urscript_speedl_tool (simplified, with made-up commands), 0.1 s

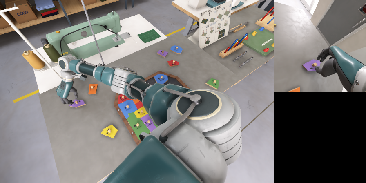R -376 636 322, 1 100 0, -50 0 -86, 22, tips 15 28 124, 24 66 125, 6 65 125, -10 40 66, -22 39 60. Base. Head -44 59. Camera 697, 0 86 51, 100 0 0

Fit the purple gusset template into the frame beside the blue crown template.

speedl(in_tool([0.000, 0.002, 0.044, 0.00, 0.00, 0.00]), a=5)
rq_move(196)
set_thumb([0.000, 0.000, 0.000])
set_index([0.000, 0.000, 0.000])
set_middle([0.000, 0.000, 0.000])
set_ring([0.000, 0.000, 0.000])
set_little([0.000, 0.000, 0.000])
set_base([0.000, 0.000, 0.00])
set_head([0.00, 0.00])
